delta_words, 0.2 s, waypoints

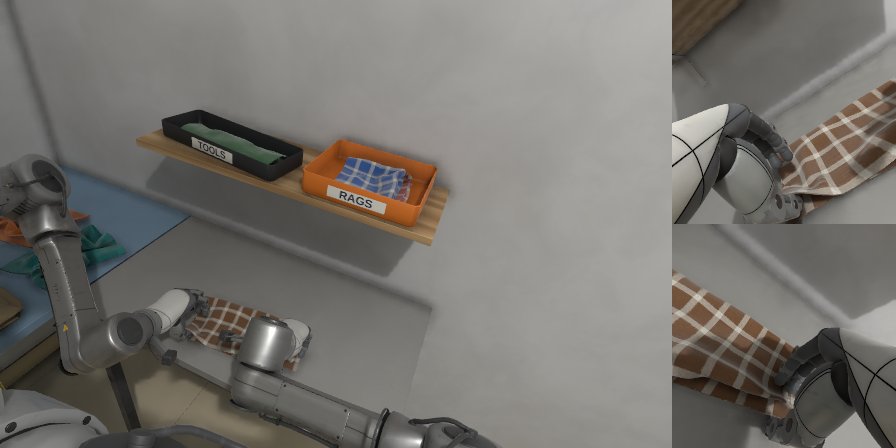R -18 733 515, 1 100 3, 38 -3 92, 39, tips 14 23 134, 25 78 136, 6 77 135, -11 77 131. L -233 721 585, 15 91 38, -25 41 -88, 40, tips 14 -22 134, 25 -78 135, 7 -79 135, -12 -79 132. Base. Camera 752, 7 57 82, 99 -13 0

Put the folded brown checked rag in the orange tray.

R left 1 near 2 open 2t500499500i500501500m500501500r500502500 L near 1 open 1t500501500i500500500m500499501r500499501
